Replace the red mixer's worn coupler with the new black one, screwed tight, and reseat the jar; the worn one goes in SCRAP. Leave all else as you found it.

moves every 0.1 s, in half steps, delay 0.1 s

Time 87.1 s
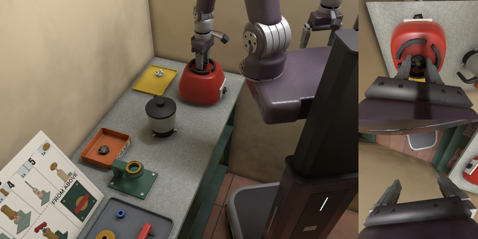C545 R619657495500600500401500489094e638539468 L518689517500600501437501422036e530567492

L503506496496606502500
L503506496496606502500
L503506496496608502500
L503506496496608502500
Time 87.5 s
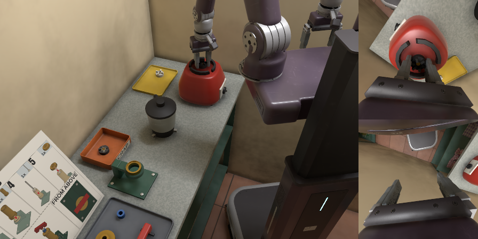C545 R619657495500600500401500489094e638539468 L518689517501600501401501487036e530567492

L503506496499608504500
L503506496499606504500
L503506496498606502500
L503506496500606502500
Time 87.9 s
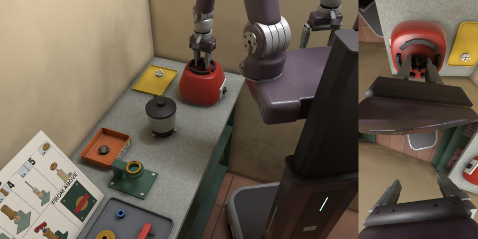C545 R619657495500600500401500489094e638539468 L517689517501600500414501552036e530567493

L503506496500608502500
L503506496500608502500
L503506496500606502500
L503506496500606502500
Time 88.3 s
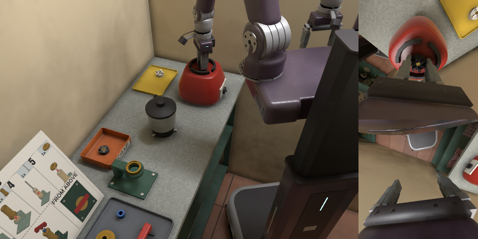C545 R619657495500600500401500489094e638539468 L517689517500600499483501599036e530567493

L503506496500606500500
L503506496500604500500
L503506496500600500500
L503506496500564500500
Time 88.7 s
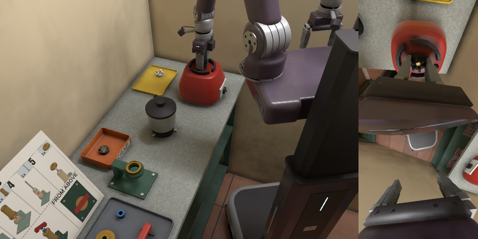C545 R619657495500600500401500489094e638539468 L517689517500600500555501583036e530567493

L503506494500526500500
hold
hold
L503506494498496500511
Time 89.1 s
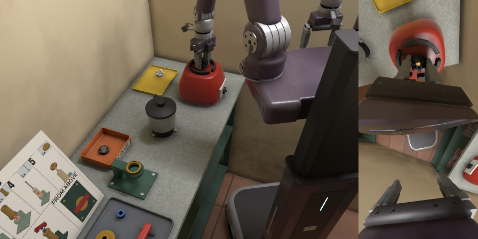C545 R619657495500600500401500489094e638539468 L517689517500600500577500564036e530567493

L503506494498490498500
L502500498500474500500
L502496500502452500500
L502498498502426500500
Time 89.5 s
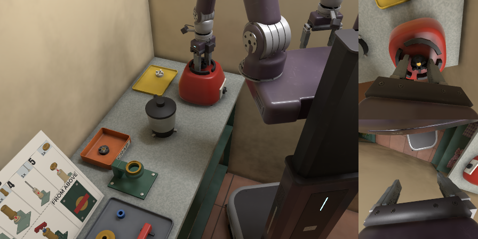C545 R619657495500600500401500489094e638539468 L518690517500600499573501568047e530568493

L502498498500404500500
L502498498500392500500
L502498500500390500500
L500498498500392500500
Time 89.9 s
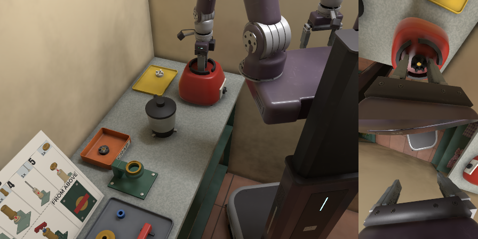C545 R619657495500600500401500489094e638539468 L518690517500600499514501599047e530568493

L500498498500392500500
L502498498500390502500
L502498500500390502500
L502498500502392500500
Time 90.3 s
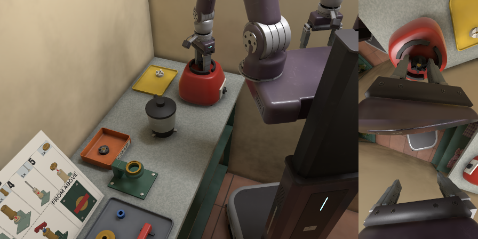C545 R619657495500600500401500489094e638539468 L518690517500600499440501580047e530568493

L502500498502392500500
L502500498500392500500
L502498498500392500500
L502498498502390500500
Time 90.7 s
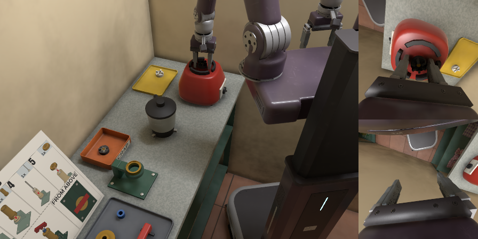C545 R619657495500600500401500489094e638539468 L518690517500600499401500515047e530568493

L502498498502392500500
L502498498500392500500
L502498500500390500500
L502498498502392500500
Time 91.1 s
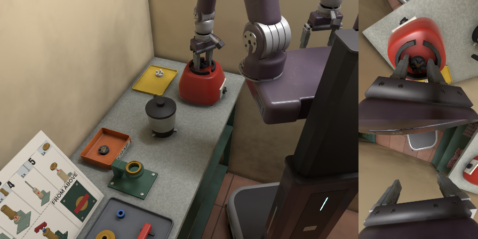C545 R619657495500600500401500489094e638539468 L518690517500600499420499440047e530568493

L502498498502392500500
L500498498502392500500
L500498500502392500500
L502498498500392500500
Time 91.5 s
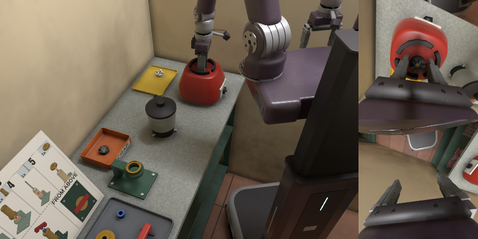C545 R619657495500600500401500489094e638539468 L518690517500600499477499403047e530568493

L502498498500392500500
L502500498502392500500
L502498500502392500500
L502498498500392500500
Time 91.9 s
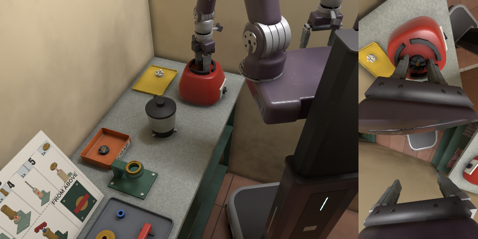C545 R619657495500600500401500489094e638539468 L518690517500600499552499415047e530568493

L502498498500390500500
L502498498502392500500
L502498500502398502500
L502498498500422500500
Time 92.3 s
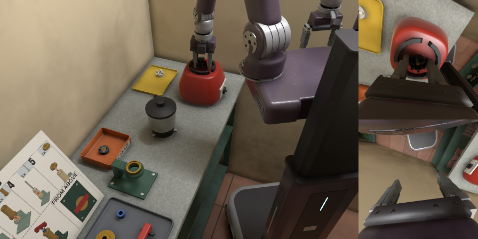C545 R619657495500600500401500489094e638539468 L518690517500600499597499477047e530568492

L502498498500452500460
L500498498500482500460
L502498498500506500462
L502498498500528502500
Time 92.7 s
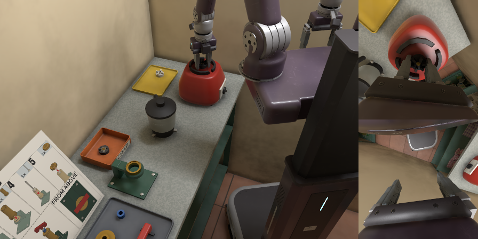C545 R619657495500600500401500489094e638539468 L518690517500600499597500526037e530568492

L502498498500550502500
L502498498500578500500
L502498498498598502500
L504498498500606502500
